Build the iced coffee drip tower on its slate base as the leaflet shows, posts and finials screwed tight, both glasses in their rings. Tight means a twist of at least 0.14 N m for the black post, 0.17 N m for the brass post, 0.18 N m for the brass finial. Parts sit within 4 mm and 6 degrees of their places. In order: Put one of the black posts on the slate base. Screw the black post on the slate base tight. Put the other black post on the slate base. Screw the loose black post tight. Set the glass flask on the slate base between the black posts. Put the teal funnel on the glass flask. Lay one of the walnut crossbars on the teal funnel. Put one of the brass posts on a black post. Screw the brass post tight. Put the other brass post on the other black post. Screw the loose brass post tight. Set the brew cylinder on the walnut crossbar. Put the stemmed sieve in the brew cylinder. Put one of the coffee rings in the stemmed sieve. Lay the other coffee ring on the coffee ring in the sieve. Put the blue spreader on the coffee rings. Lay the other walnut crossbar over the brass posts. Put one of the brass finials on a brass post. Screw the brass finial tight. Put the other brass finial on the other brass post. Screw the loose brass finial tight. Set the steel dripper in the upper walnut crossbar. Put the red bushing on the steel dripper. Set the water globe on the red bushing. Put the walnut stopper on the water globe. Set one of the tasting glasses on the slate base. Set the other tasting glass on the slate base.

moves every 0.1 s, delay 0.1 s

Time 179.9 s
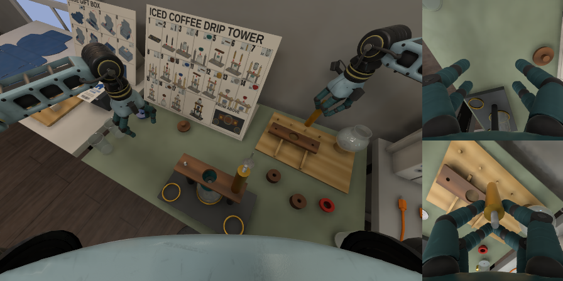C559 R599604343500600501597500523018t518484630i519518631m481505627r481495627e622542269 L445612332500600500571500571062t519539631i519461631m481461631r481539631e392556276 E500558

R428463466499454500500e495486504
R424467465499452500500e492484508
R424470464499451500500e487482514
R423472464499450501500e483481518
R422474463499450501500
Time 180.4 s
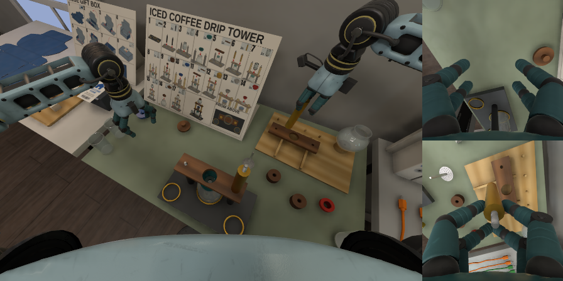C559 R571590330501600501564499577018t518484630i519518631m481505627r481495627e619536272 L445612332500600500571500571062t519539631i519461631m481461631r481539631e392556277 E500558

R421477463499449501500
R420478464499449501500
R420480465499449501500
R419482465499449501500e452482534
R418483466499450501500e445482534
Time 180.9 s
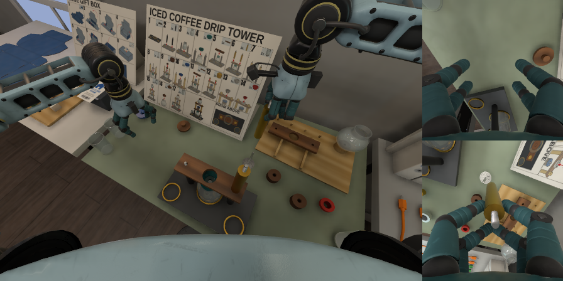C559 R539581317501600501500499600018t518484630i519518631m481505627r481495627e606528284 L445612332500600500571500571062t519539631i519461631m481461631r481539631e392556277 E500558

R417485467499452501500e438484532
R417486468499453501500e433489530
R418489469499455501500e429492525
R425491472499457501500e433495519
R434493475499461502500
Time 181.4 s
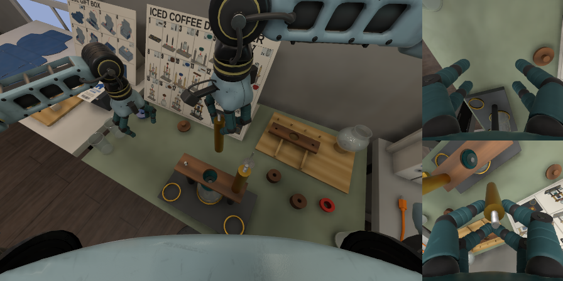C559 R507576305501600500439501579018t518484630i519518631m481505627r481495627e579523295 L445612332500600500571500571062t519539631i519461631m481461631r481539631e392556277 E500558

R450495480500467502500
R464497485500474502500
R480499491500483501500
hold
hold
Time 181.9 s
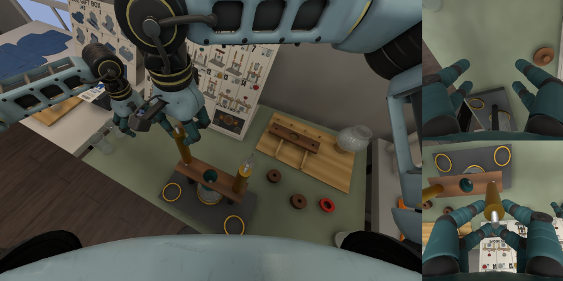C559 R490574298501600500413501550018t518484630i519518631m481505627r481495627e566523297 L445612332500600500571500571062t519539631i519461631m481461631r481539631e393556277 E500558

R500499498500499501500
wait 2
Rt500522490m500478486
hold
R502500499
hold
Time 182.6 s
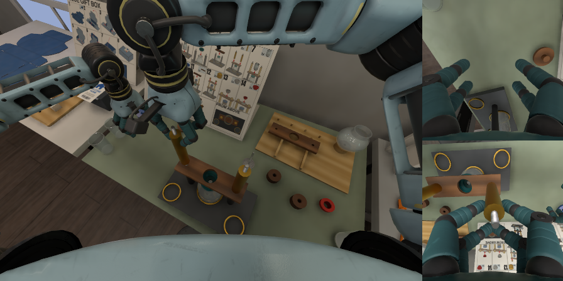C559 R490574298500600500413500548018t518484630i519518631m481505627r481495627e566523297 L445612332500600500571500571062t519539631i519461631m481461631r481539631e393556277 E500558

hold
R502499499
Rm500479486r500521487
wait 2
R501500499
R502501499501500502500
R503503499
R503504499501500503500
R503506499
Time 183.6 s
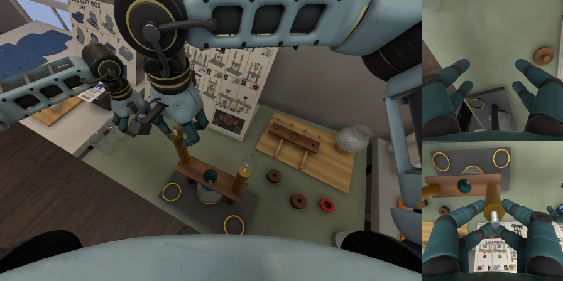C559 R490575298498600501413498548018t518484630i519518631m481505627r481495627e568524298 L445612332500600500571500571062t519539631i519461631m481461631r481539631e393556277 E500558

R502506499t500521490i500464478
R502506499500500501500
R501505498
R501505498
R501504499t500522491i500463478m500478486
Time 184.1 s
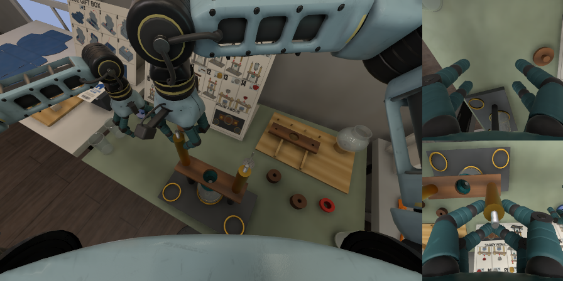C559 R490578298497600501413497548018t518484630i519518631m481505627r481495627e569525298 L445612332500600500571500571062t519539631i519461631m481461631r481539631e392556277 E500558

R501503499
R501503499
R501503499
R501503499t500521491i500465479m500480487r500520488
Rt500520491i500466480m500481488r500519489
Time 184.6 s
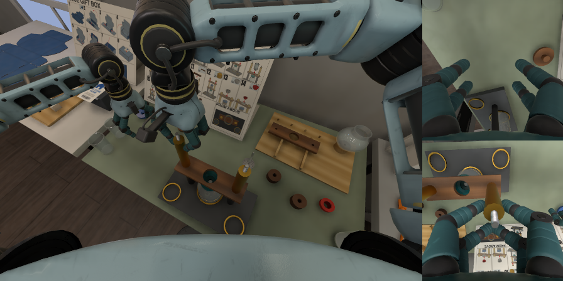C559 R490579298497600501413497548018t518484631i519518631m481505627r481495627e569526298 L445612332500600500571500571062t519539631i519461631m481461631r481539631e393556277 E500558

R501499499t500519492i500467482m500482490r500517490
Rm500483490
hold
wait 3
R504499498500519500500
R507499495501539500500t500518493i499468483r500517491
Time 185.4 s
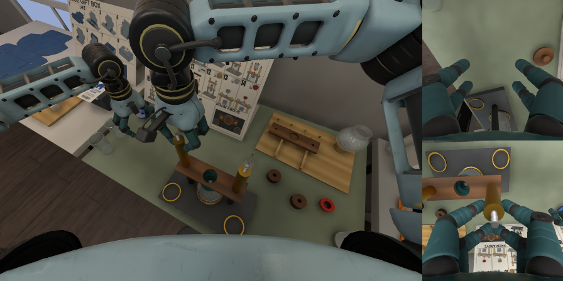C559 R490579298497600501414497551018t518484631i519518631m481505627r481494627e568526298 L445612332500600500571500571062t519539631i519461631m481461631r481539631e393556277 E500558

R508499492501560500500r500516491
R507500490501571500500m500484490e503480491
R506500488500577501500t500517493i499469483m500484491e500478490
R503500487500579501500e496476488
R501500487500580500500i499470484m500485491r500515492e492477488
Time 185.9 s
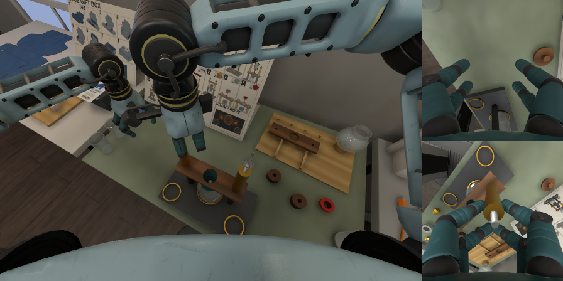C559 R492580294499600503490496599018t518484631i519518631m481505627r481494627e569518295 L445612332500600500571500571062t519539631i519461631m481461631r481539631e393556277 E500558

R498500487500581500500e488477487
R495500488500581500500e485477486
R493499490500580500500e483477485
R491499492500580500500e481478484
R490500495500580500500e480479483
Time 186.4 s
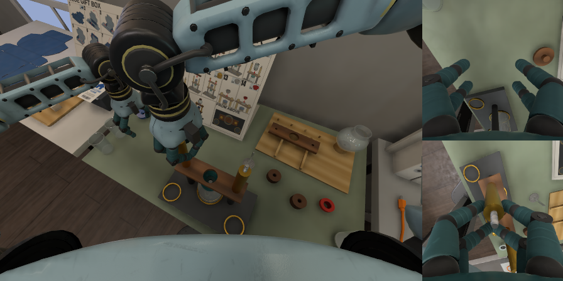C559 R490580290502600502578497562019t518484631i519518631m481505627r481494627e565511291 L445612332500600500571500571062t519539631i519461631m481461631r481539631e393556277 E500558

R489500497501580500500
R489500500501580500500i499469483m500484491
R489499503500580500500
R490500506500581500500e481484481
R492500508500581500500e482484480
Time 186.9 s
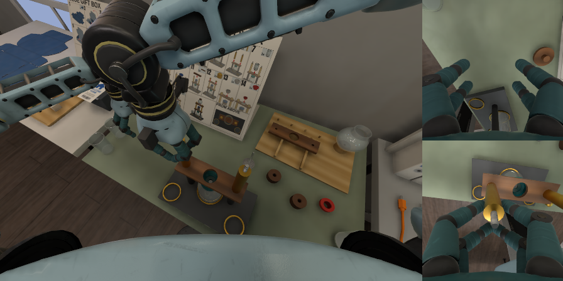C559 R485580290503600498585496447018t518484631i519518631m481505627r481494627e556502282 L445612332500600500571500571062t519539631i519461631m481461631r481539631e393556277 E500558

R494500510500580500500e483485479
R497500511500580500500
R499499512500580500500t501517493i499469483
R502499512500580500500i499469483
R505499511500580500500i499469483e493490484
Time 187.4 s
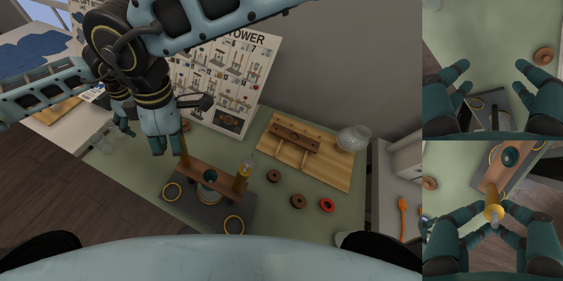C559 R483580295500600496490496401018t519484631i519518631m481505627r481494627e551496274 L445612333500600500571500571062t519539631i519461631m481461631r481539631e393556277 E500558

R508499510500580500500e499493490
R510499509500579500500e504496496
R511499506500574500500e503495493
R511499504500565500500
R508499502500545500500
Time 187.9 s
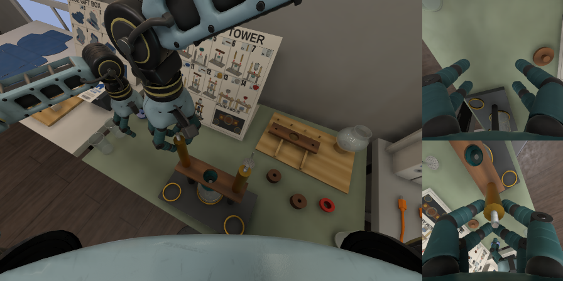C559 R486580298497600498412496452018t519484631i519518631m481505627r481494627e551493270 L445612332500600500571500571062t519539631i519461631m481461631r481539631e393556277 E500558

R505499500500525500500
hold
hold
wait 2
R501500499500498500500t500509497i499483493m500492496r500508496
R501500499500495500500t500501500i500501500m500499500r500499500
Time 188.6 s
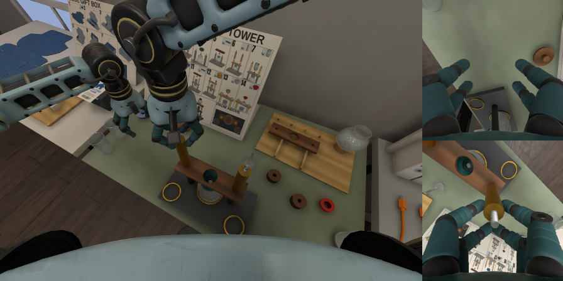C559 R487580299497600499402497481019t519484631i519518631m481505627r481494627e550491267 L445612333500600500571500571062t519539631i519461631m481461631r481539631e393556277 E500558

R499500499500485500500t500498500i500502500m500502500r500498500
R497500498500473500500t500496500i500504500m500504500r500496500
R494500496500454500500t500493500i500505500m500511501r500491501
R492500494500438500500t500493500i500505499m500513502r500488502
R492499492500428500500t500497500i500501500m500512503r500489503
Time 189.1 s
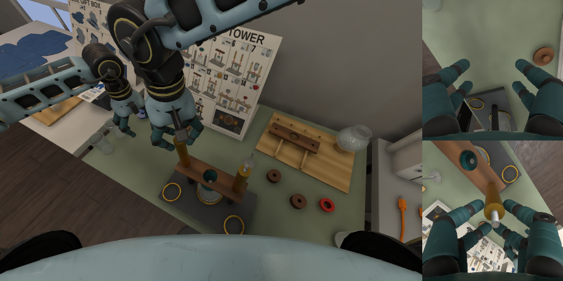C559 R486580298498600498410497457027t519479631i519523631m481509628r481490628e551493270 L445612333500600500571500571062t519539631i519461631m481461631r481539631e393556277 E500558

R493499490500424500500m500509502r500492502
R496500488501423500500r500495502
R498500487501422501500
R501500487501422501500r500498501e508516519
R503499487500422500500
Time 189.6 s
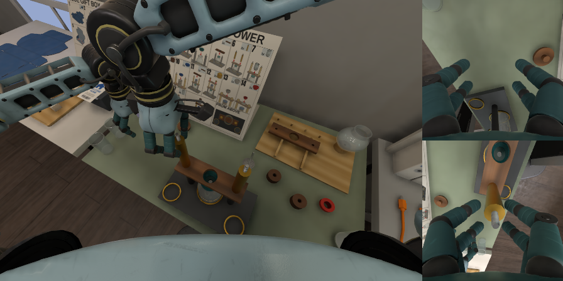C559 R483580294500600498502498400032t519476631i519524631m481522631r481478631e555501282 L445612332500600500571500571062t519539631i519461631m481461631r481539631e393556277 E500558

R506499488500422500500
R508500488500422500500
R510500490500422501500
R511500493500422501500e515519516
R512499496500422501500e516519515
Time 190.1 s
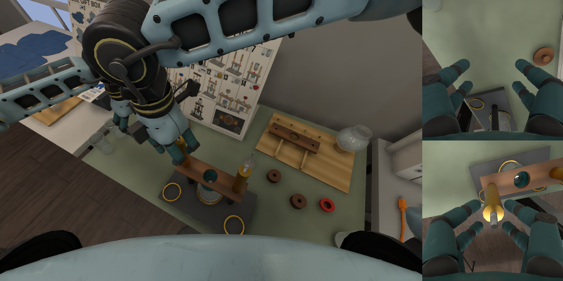C559 R485580290502600499584498446032t519476631i519524631m481523631r481477631e559507287 L445612332500600500571500571062t519539631i519461631m481461631r481539631e393556277 E500558

R513500498500422501500e516519514
R513500501500422501500
R513500503500422500500
R512500506500422500500
R510500508500422500500
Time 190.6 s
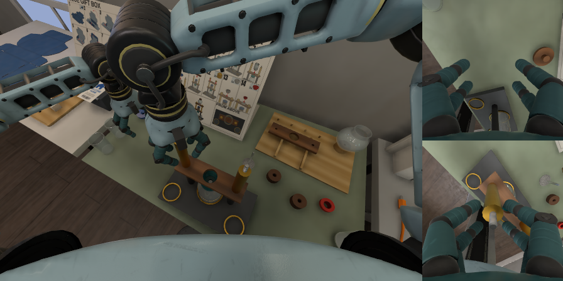C559 R490580290501600501581499558032t519476631i519524631m481523631r481477631e566517294 L445612332500600500571500571062t519539631i519461631m481461631r481539631e393556277 E500558

R507500509499422500500e509522511
R505500511499422500500e506521509
R502499511499422500500e502519508
R500500511500424500500e500518507
R499499509500434500500
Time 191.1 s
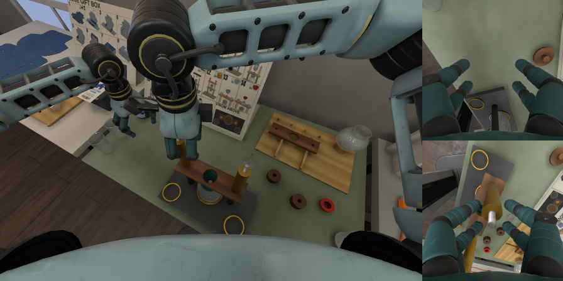C559 R492580295500600500486500599032t519476631i519524631m481523631r481477631e569525298 L445612332500600500571500571062t519539631i519461631m481461631r481539631e392556277 E500558

R498500507500447500500
R499500503500467500500
R500500501500483500500
hold
hold
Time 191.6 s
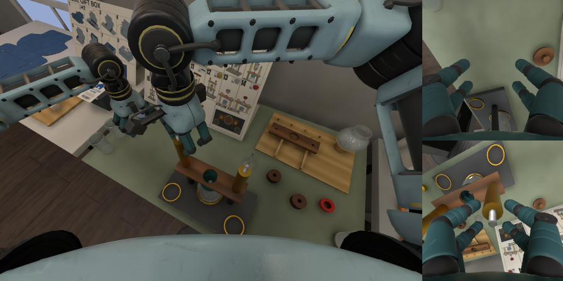C559 R491580297500600500434500575032t519476631i519524631m481523631r481477631e568528299 L445612332500600500571500571062t519539631i519461631m481461631r481539631e392556277 E500558

hold
hold
R500499498t500505500i500495500m500496501r500505500
R499499498
Rt500505500i500494500m500496500r500506500
R500499498500502500500t500505500i500494500m500495500r500506500
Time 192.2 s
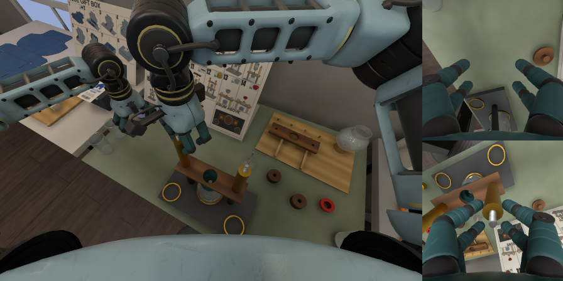C559 R491579297500600500434500575023t519481631i519520631m481520631r481481631e567528299 L445612332500600500571500571062t519539631i519461631m481461631r481539631e392556277 E500558

R502499497500514500500t500501500i500499500m500497500r500502500
R504500495500530500500t500512495i500481492m500482492r500518492
R505500492500550500500t500523488i500465479m500467480r500532480
R504500489500565500500t500530483i500457470m500462472r500538472
R503499487500574500500t500528485i500459472m500472480r500528479e502481492
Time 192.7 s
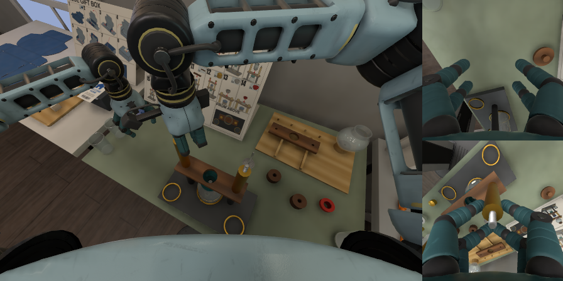C559 R492580295500600500473500596018t519483630i519517631m481505626r481496626e568526298 L445612332500600500571500571062t519539631i519461631m481461631r481539631e392556277 E500558

R500499486500578500500t500529484i500457470m500471479r500529478e500478491
R498499486500580500500t500530483i500456468m500470477r500530477
R495499487500580500500
R492499489500581500500
R491499492500580500500t499529484i500457470m500471478r500529478e488477487
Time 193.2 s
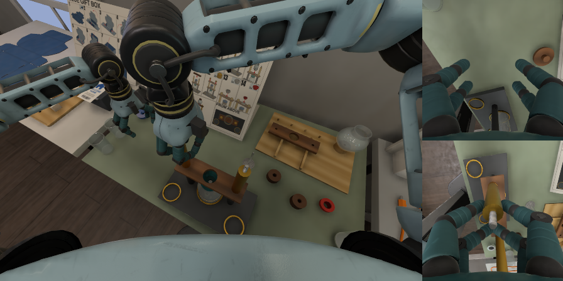C559 R491580290500600500573500568018t519484630i519517631m481505626r481496626e566517295 L445612332500600500571500571062t519539631i519461631m481461631r481539631e392556277 E500558

R489499494501580500500
R489499496501580500500
R488499499501580501500
R489499502500580501500
R490499504500580501500e484479482
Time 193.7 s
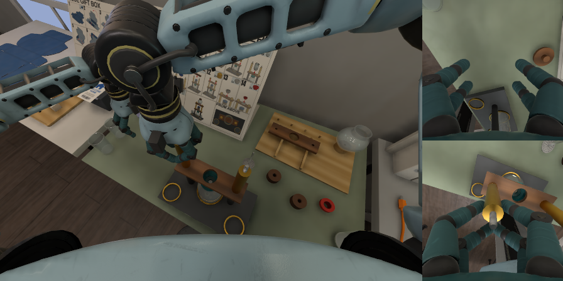C559 R486580290500600500594500465018t518484630i519517631m481505626r481496626e561508289 L445612332500600500571500571062t519539631i519461631m481461631r481539631e393556277 E500558

R491499506500580500500
R493499508501580500500
R495499510501580500500
R498498511501580500500
R501499511500581500500
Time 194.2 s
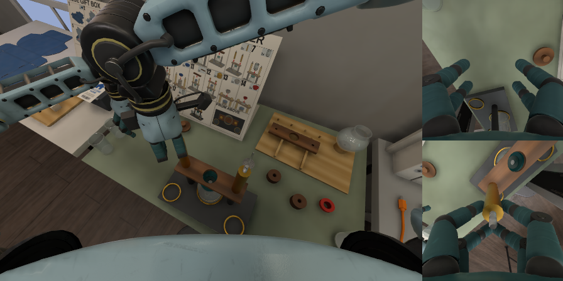C559 R483580293500600500521500402018t518484630i519517631m481505626r481496626e555502282 L445612332500600500571500571062t519539631i519461631m481461631r481539631e392556276 E500558

R504499511500581500500
R506499510500580500500e488483475
R508498508501580500500
R510498507501578500500
R510498504501570500500
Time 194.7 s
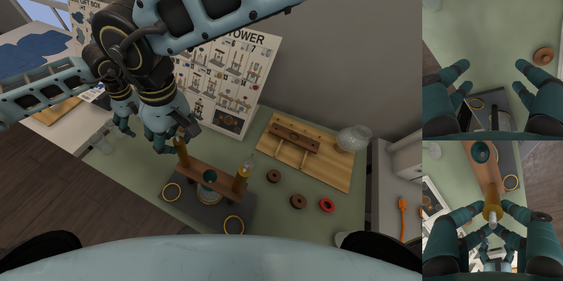C559 R485580298500600500415500447018t518483630i519517631m481505626r481496626e550494271 L445612332500600500571500571062t519539631i519461631m481461631r481539631e392556277 E500558

R509499502500557500500
R506498501500537500500
hold
R501498499500507500500
Rt501529484i499458470m500472479r500528478
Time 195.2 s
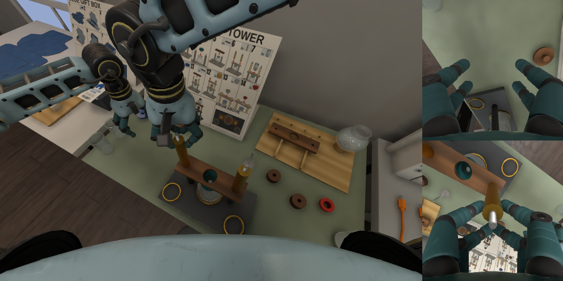C559 R487580299500600500400500497018t518483630i519517631m481505626r481496626e548491265 L445612333500600500571500571062t519539631i519461631m481461631r481539631e392556277 E500558

Ri499458470
Ri499458470
R501500499500500500500i499458470
Ri499458470
Ri499458470
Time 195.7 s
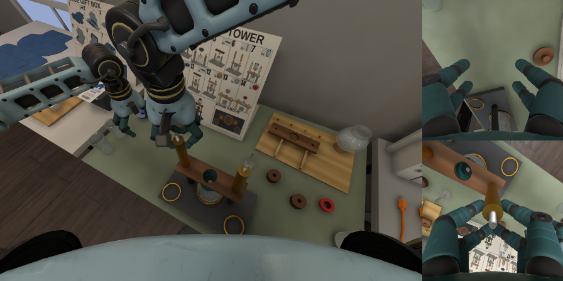C559 R487580299500600500400500498018t519483630i519517631m481505626r481496626e548491265 L445612332500600500571500571062t519539631i519461631m481461631r481539631e392556277 E500558

Rt500528485i499457470
R501500499500500500500i499457470
Ri499458470
hold
Rm500473479r500527479
Rt500521491i500467482m500481487r500519487
R500499499500498500500t500506498i500490497m500496497r500504497
R499498499500492500500t500499500i500501500m500505500r500495500
R496498498500477500500t500497500i500503500m500507500r500493500
R494499497500460500500t500495500i500505500m500510501r500490501
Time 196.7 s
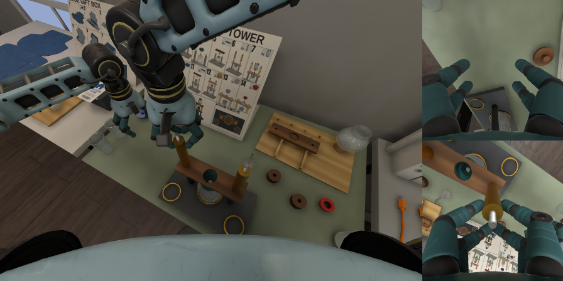C559 R487580299500600500400500494022t519481630i519519631m481508626r481493626e548491266 L445612333500600500571500571062t519539631i519461631m481461631r481539631e393556277 E500558

R492499495500442500500t500495500i500505500m500513503r500487503
R491499494500430500500t499495500i500503500m500512504r500488504
R492500491500423500500t499499501r500490504
R494500489500421501500m500505502r500494502
R496500487500421501500
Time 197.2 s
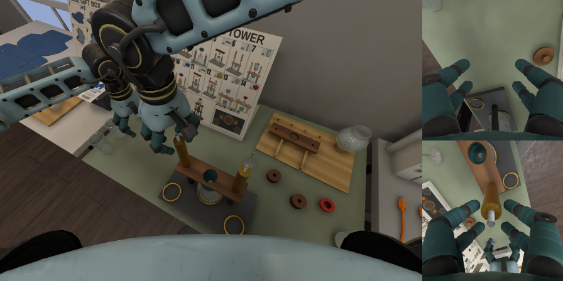C559 R484580297501600500439500421032t518475631i519523631m481522630r481478630e552497276 L445612332500600500571500571062t519539631i519461631m481461631r481539631e393556277 E500558

R499500487500421501500m500502501
R501499487500420500500m500501501e511517521
R504499487500420500500e512517519
R507499488500420500500
R509500489500420501500m500499500r500501501
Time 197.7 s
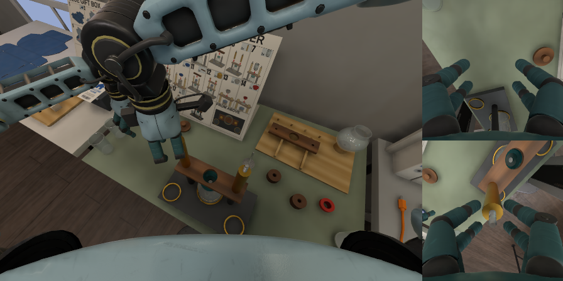C559 R483580292500600500544500410031t518476631i519523631m481524631r481476631e557504284 L445612332500600500571500571062t519539631i519461631m481461631r481539631e393556277 E500558

R511500491500420501500
R513500493500420500500r500501500
R513500496500421500500e515521516
R513500499500421500500e515521515
R513500502500421500500e515521514
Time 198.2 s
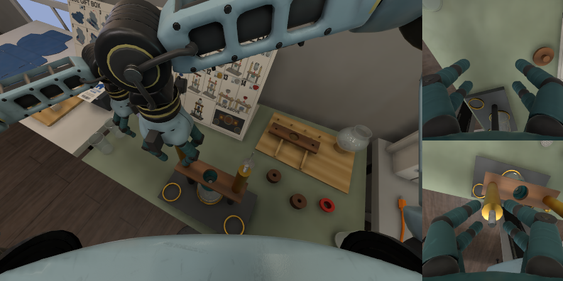C559 R487580289500600500600500499031t518476631i519523631m481524631r481477631e563512291 L445612332500600500571500571062t519539631i519461631m481461631r481539631e392556277 E500558

R513500504500420500500e514523514
R512500507500420500500e512524513
R509500509500420500500e509524512
R506500510500420500500e506524511
R504500511500422500500e503521509
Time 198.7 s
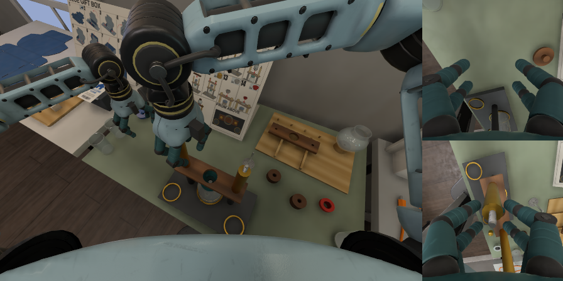C559 R492580292500600500545500589031t518476631i519523631m481524631r481477631e568521297 L445612332500600500571500571062t519539631i519461631m481461631r481539631e392556277 E500558

R502500510500428500500
R500500509500438500500
R500500505500459500500
R500499502500478500500
hold
